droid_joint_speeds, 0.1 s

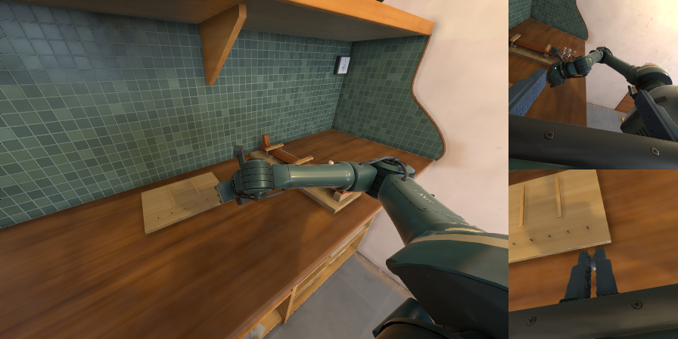R joints 76 49 -78 126 -141 80 70, 509 -149 96, 73 8 -68, 12 -99 1, 8. L joints 53 46 0 116 -51 79 -7, 347 164 381, 2 -99 -13, -98 -5 19, 110. Torso joints 421. Base. Head -26 32. Camera 110 -39 429, 76 -37 -53, -44 -90 0

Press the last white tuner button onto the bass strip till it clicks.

[-0.10, 0.99, 0.23, 0.37, 0.34, -0.53, -0.42, 1.00, 0.01, 0.00, 0.00, 0.00, 0.00, 0.00, 0.01, 0.00, 0.000, 0.000, 0.000, 0.00, 0.00, 0.00]
